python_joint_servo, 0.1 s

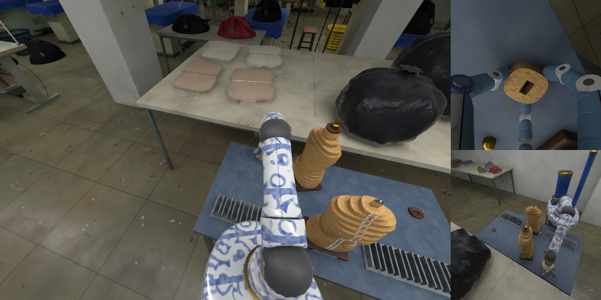R joints 8 66 -15 66 18 50 66, 628 -163 16, 1 0 -100, -4 -100 0, 48, tips 0 -31 146, 28 16 146, -29 16 146. Torso joints 506. Base. Head -7 49. Camera 18 142 808, 66 -8 -75, -12 -99 0
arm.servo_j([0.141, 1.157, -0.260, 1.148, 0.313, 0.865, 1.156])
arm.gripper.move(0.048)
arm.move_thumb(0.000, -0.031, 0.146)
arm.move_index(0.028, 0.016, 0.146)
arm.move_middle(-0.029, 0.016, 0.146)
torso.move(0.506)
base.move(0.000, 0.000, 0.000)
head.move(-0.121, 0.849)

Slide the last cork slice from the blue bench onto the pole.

arm.servo_j([0.137, 1.122, -0.264, 1.172, 0.310, 0.877, 1.155])
arm.gripper.move(0.034)
arm.move_thumb(0.000, -0.012, 0.138)
arm.move_index(0.005, 0.003, 0.136)
arm.move_middle(-0.005, 0.002, 0.135)
head.move(-0.119, 0.850)
